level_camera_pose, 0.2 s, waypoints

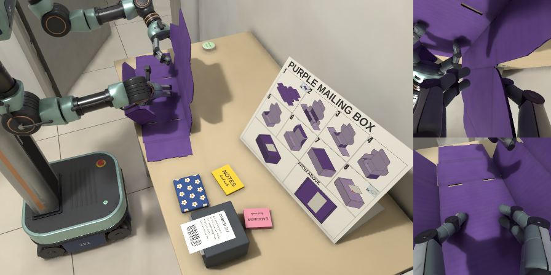R -184 800 906, 10 67 73, 99 -11 -4, 55, tips 0 -37 146, 12 35 147, -12 36 147. L -124 721 1005, 49 46 -74, 81 6 58, 37, tips 0 27 145, 12 -28 147, -12 -28 147. Base. Camera 1623, -1 76 65, 100 1 0
R454700477510567573599489496055t500500500i500500500m500500500 L469680501549546426581506558037t500500500i500500500m500500500 B500500500

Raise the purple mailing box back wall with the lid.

R454703477512568572599487496060t500495501m500501500 L463682500547542423584505554035t500497500
